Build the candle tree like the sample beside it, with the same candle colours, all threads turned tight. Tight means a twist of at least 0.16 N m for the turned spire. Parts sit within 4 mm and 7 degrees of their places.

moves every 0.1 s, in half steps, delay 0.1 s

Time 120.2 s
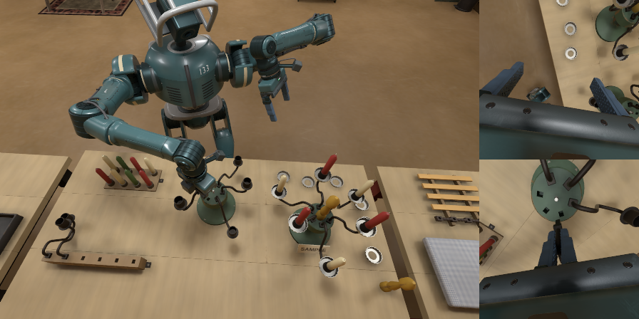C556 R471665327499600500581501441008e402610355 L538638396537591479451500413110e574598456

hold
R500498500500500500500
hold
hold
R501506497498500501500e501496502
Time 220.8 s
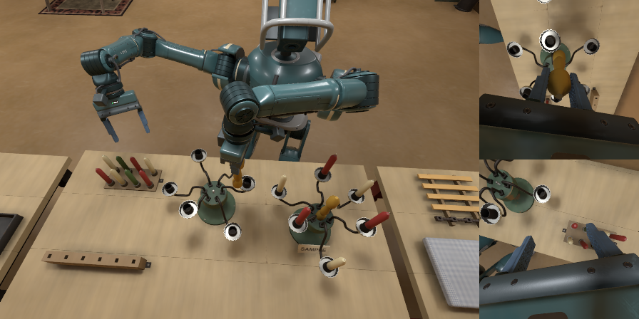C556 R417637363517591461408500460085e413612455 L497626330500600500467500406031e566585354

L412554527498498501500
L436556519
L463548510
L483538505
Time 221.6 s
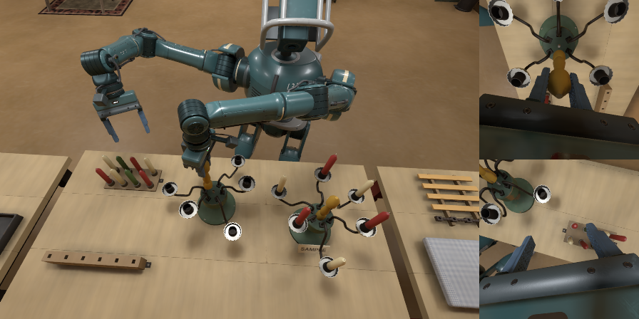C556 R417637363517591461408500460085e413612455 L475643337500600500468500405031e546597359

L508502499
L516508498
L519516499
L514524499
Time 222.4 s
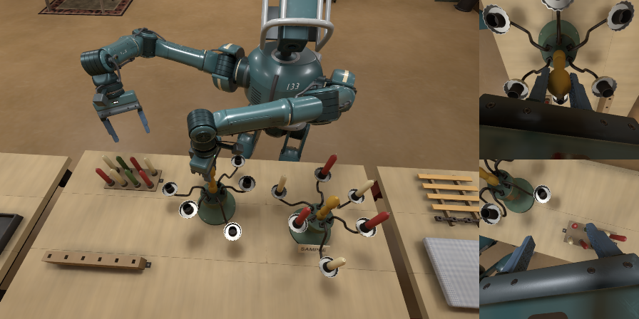C556 R417637363517591461408500460085e413612455 L479651337500600500468500405031e552596355

L499518498
L500516500
hold
L500502500
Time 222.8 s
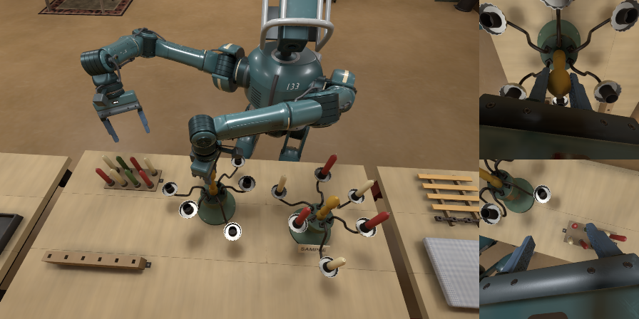C556 R417637363517591461408500460085e413612455 L479654336500600500468500405031e552597354

hold
hold
L503502501500548500500
L501502502500596500500
L500502500500614500500
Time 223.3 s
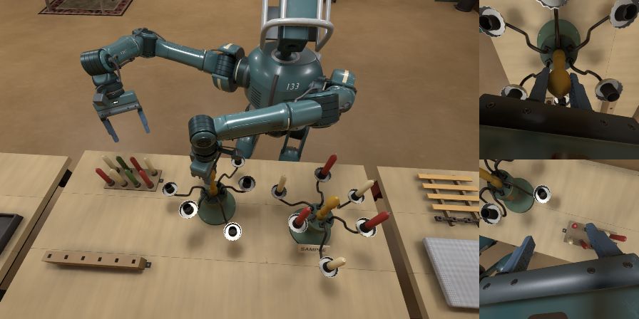C556 R417637363517591461408500460085e413612455 L479654336500600500456500410031e552598354

L502502499500616500500
L502502499499618498500
L502502499497618499500
L502502499498618501500
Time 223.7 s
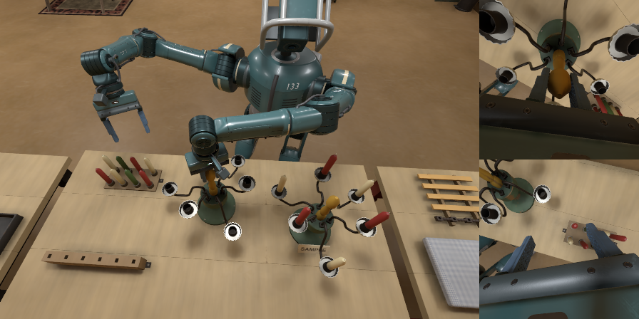C556 R417637363517591461408500460085e413612455 L479654337500600500401500485031e553602351

L500502500500618500500
L500502500500616500500
L500502500500616500500
L500504500500616500500
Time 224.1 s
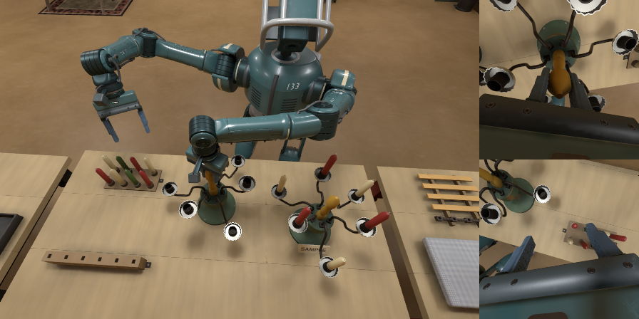C556 R417637363517591461408500460085e413612455 L479654336500600500418500557031e553605349

L500504500498618501500
L500504500498618501500
L500504500500616500500
L500504500499616498500
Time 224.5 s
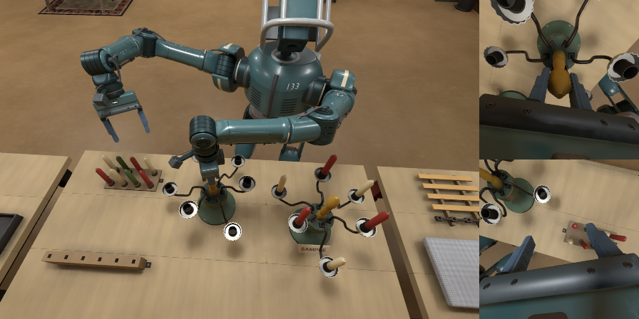C556 R417637363517591461408500460085e413612455 L479654336500600500491500600031e553607348

L500504500498618501500
L500504500498616501500
L501504502498618501500
L501504502500618500500
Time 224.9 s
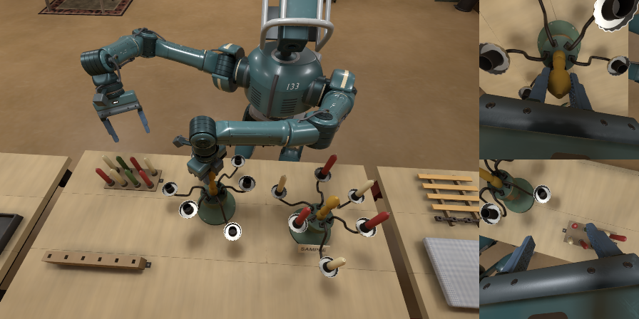C556 R417637363517591461408500460085e413612455 L479654336500600500577500564031e553610347

L501504502500618500500
L501504502498616501500
L501504502498618501500
L501504502500616500500
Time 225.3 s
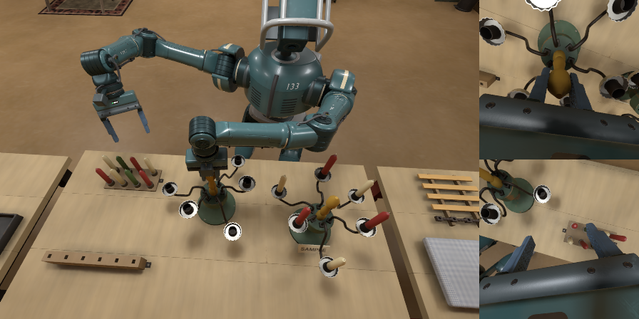C556 R417637363517591461408500460085e413612455 L479654336500600500598500482031e552612346

L501504502500616500500
L503504501500618500500
L503504501500610500500
L503504501500568500500
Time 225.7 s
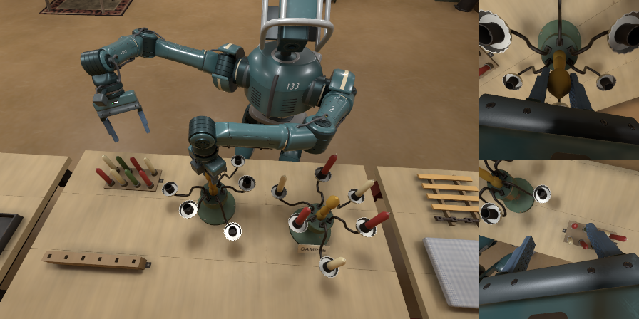C556 R417637363517591461408500460085e413612455 L478654336500600500559500420031e552614346

L503504501500524500500
hold
hold
L503504501500500500511
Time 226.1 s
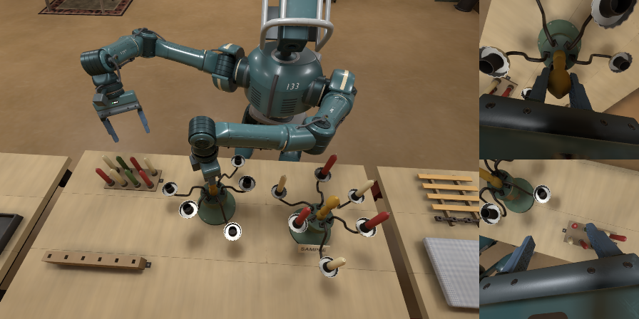C556 R417637363517591461408500460085e413612455 L478654336500600500532500405031e552614346

hold
hold
hold
L500500500500492500500
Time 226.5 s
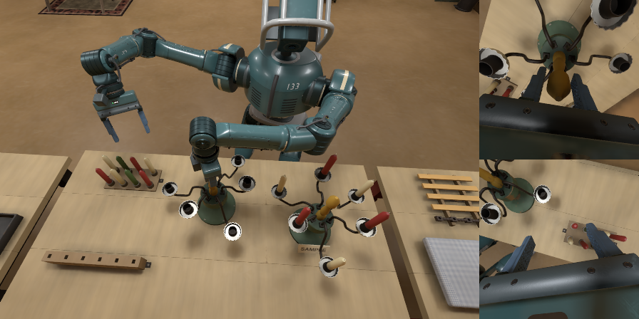C556 R417637363517591461408500460085e413612455 L479654336500600500532500405042e552614346

L500500500500450500500
L497498499500406500500
L497498499500384500500e500484504
L498498501500380500500
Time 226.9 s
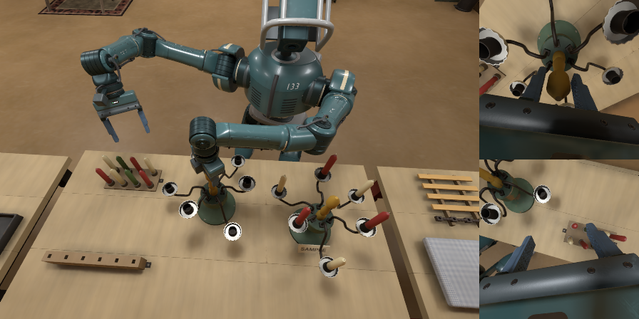C556 R417637363517591461408500460085e413612455 L479654336500600500563500422042e552614346

L500498500500378500500
L500500500500380500500
L500500500500378500500
L500500500500380500500
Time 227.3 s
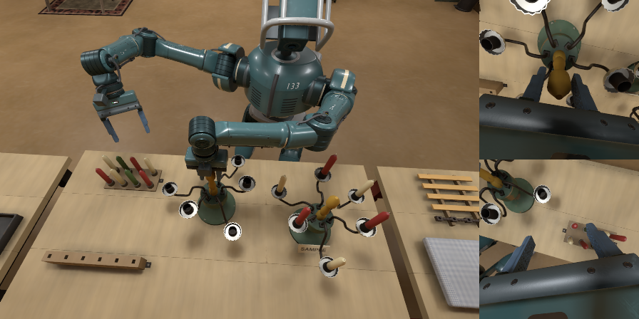C556 R417637363517591461408500460085e413611455 L478654336500600500600500501042e552611347

L500500500501380502500
L500500500501382502500
L500500500500382500500
L500500500500380500500
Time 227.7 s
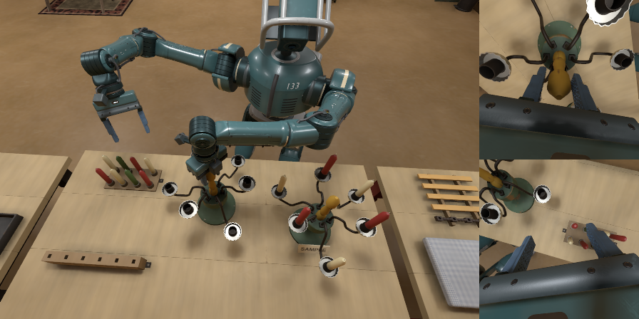C556 R417637363517591461408500460085e413611455 L479654336500600500554500584042e552609347

L500500500500378500500
L500500500500380500500e499486507
L500498500501380502500
L500498500501380502500
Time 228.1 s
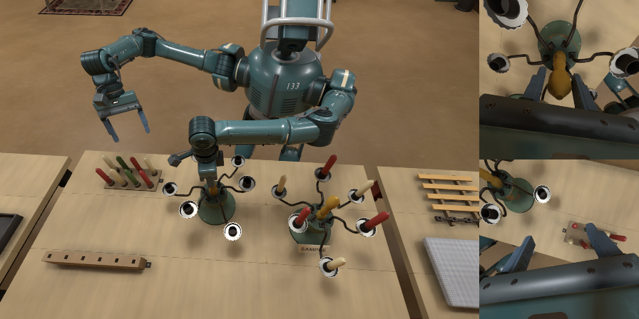C556 R417637363517591461408500460085e413612455 L479654336500600500479500598042e552607348

L500500500500380500500
L498500501502380499500
L500500500502378499500
L500500500500378500500e502482510
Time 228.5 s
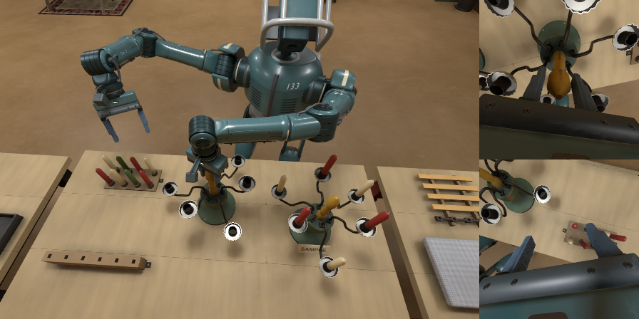C556 R417637363517591461408500460085e413612455 L478654336500600500411500545042e552605349

L500500500500382500500
L500500500500388500483
L500500500500428500500
L500500500500474500500
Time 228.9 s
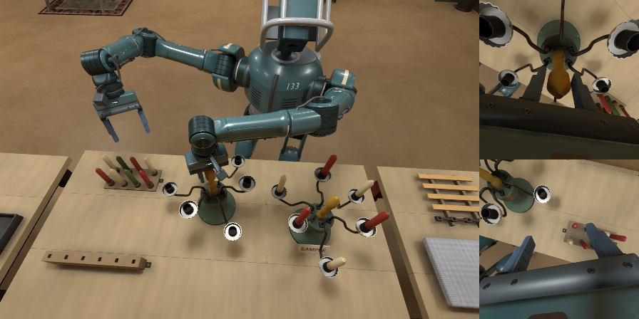C556 R417637363517591461408500460085e413612455 L478654336500600500408500460042e552602351

hold
hold
hold
L500500500501508502492
L500500500500550500500
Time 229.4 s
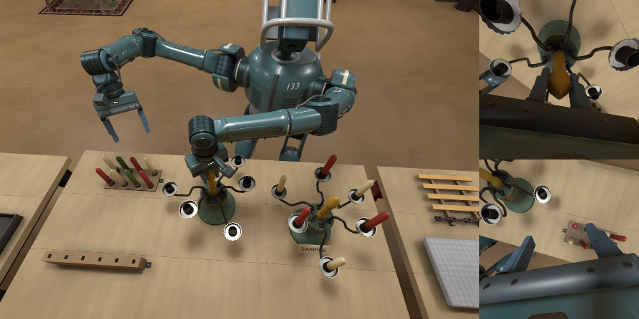C556 R417637363517591461408500460085e413612455 L479654336500600500413500450031e552602351

L500500500500594500500
L500500500500616500500
L500500500500620500500
L500500500500620500500
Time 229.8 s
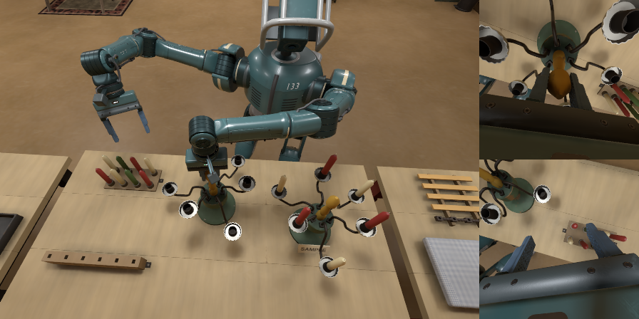C556 R417637363517591461408500460085e413612455 L479654336500600500401500516031e552604350

L500500500500622500500
L500500500500622500500
L500500500500622500500
L500500500498620501500
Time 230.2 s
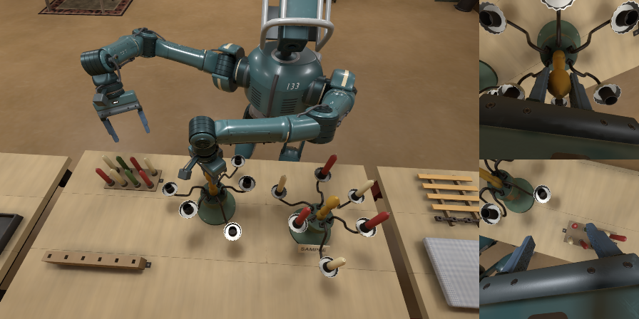C556 R417637363517591461408500460085e413612455 L479654336500600500441500581031e552607348

L500500500498620501500
L500502500500620500500
L500502500500620500500
L500502500498620501500
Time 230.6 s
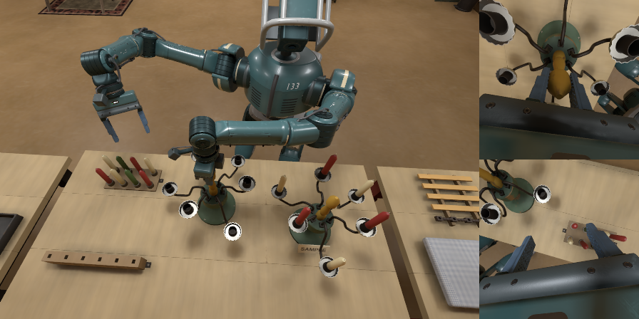C556 R417637363517591461408500460085e413612455 L479654336500600500526500597031e552609347

L500502500498620501500
L500502500500620500500
L500502500500620500500
L500502500498622501500
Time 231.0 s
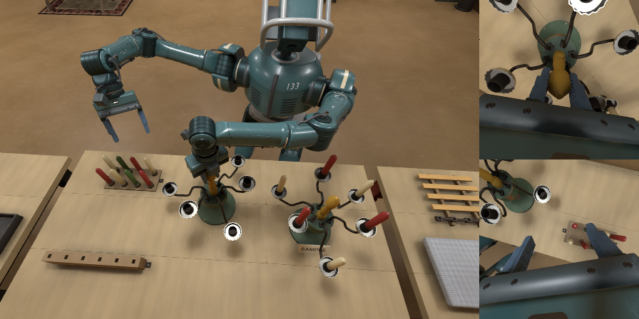C556 R417637363517591461408500460085e413612455 L479654336500600500595500530031e552612347

L500502500498622501500
L500502500500622500500
L500502500500622500500
L500502500500620500500
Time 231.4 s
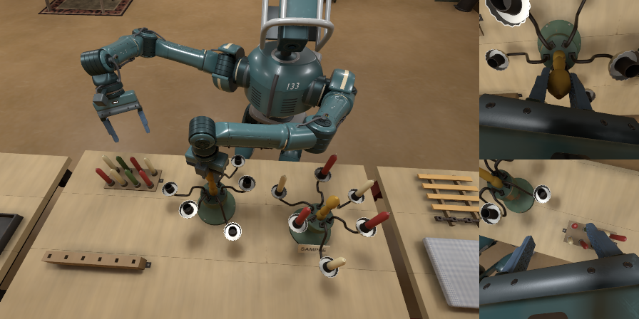C556 R417637363517591461408500460085e413612455 L479654336500600500589500454031e552613346

L500502500500612500500
L500502500500570500500
L500502500500528500500
hold
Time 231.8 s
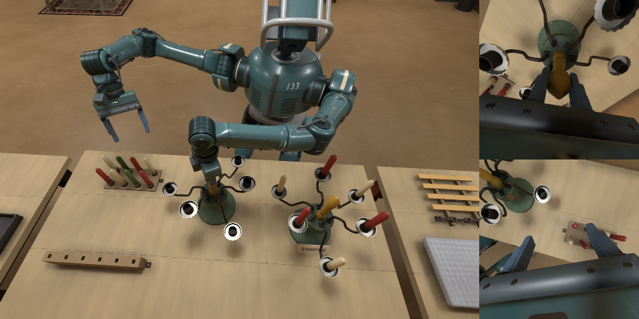C556 R417637363517591461408500460085e413612455 L478654336500600500533500406031e552614346

hold
L500502500500498500511
hold
L500502500500500500500
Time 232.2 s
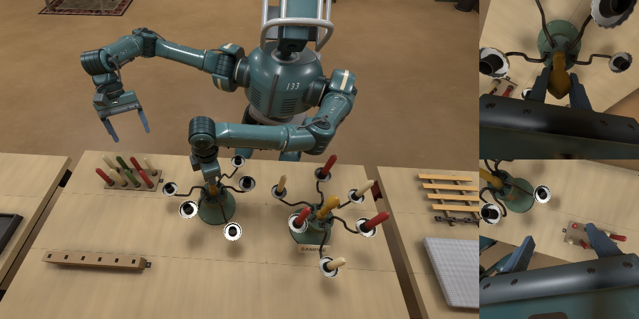C556 R417637363517591461408500460085e413612455 L478654336500600500532500405036e552615346

hold
L500500500500492500500
L500498500500450500500e505490502
L500498500500406500500
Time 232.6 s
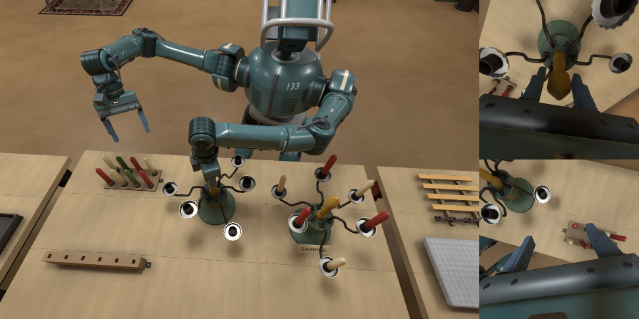C556 R417637363517591461408500460085e413612455 L478654336500600500534500406042e552615346

L500498500500384500500
L500500500500380500500
L498500501500380500500
L500500500500380500500
